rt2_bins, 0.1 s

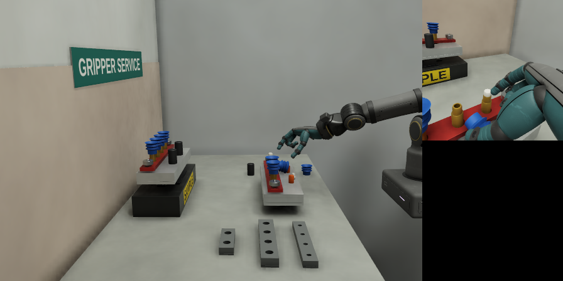R 542 156 132, 65 25 -72, 54 -82 20, 38, tips 13 5 105, 12 74 105, 5 37 63. Base. Camera 657 1385 413, 9 -98 -20, -100 -9 -3

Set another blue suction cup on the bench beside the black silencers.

0 126 127 126 137 123 119 136 128 128 128 128 128 128 128 128 128 128 128 128
